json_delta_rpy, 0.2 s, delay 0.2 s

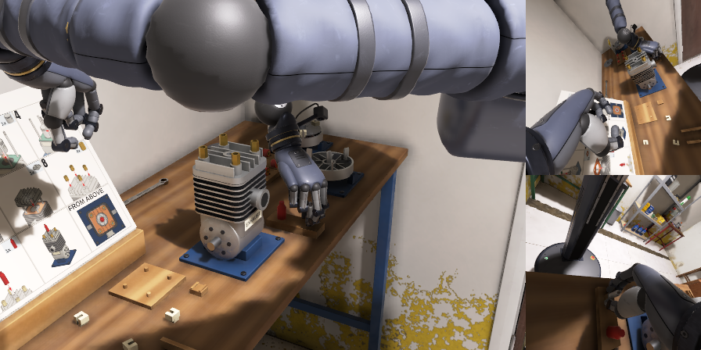R 346 -130 836, 0 0 -100, -71 70 1, 10, tips 16 35 124, 24 61 125, 7 59 125, -10 40 62, -21 40 56. L 599 211 1093, 0 0 -100, -2 100 0, 12, tips 17 -28 106, 17 -67 108, 7 -43 74, -10 -40 66, -22 -39 59. Base. Camera 176 841 1380, 24 -88 -42, -97 -25 -1

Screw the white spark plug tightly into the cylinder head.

{"right": {"position": {"x": 0.1, "y": -0.1, "z": 1.9}, "grip": 0.00, "ring": {"ring_x": 0.1, "ring_y": 0.9, "ring_z": -1.6}, "little": {"little_x": -0.3, "little_y": 0.8, "little_z": -1.0}}}
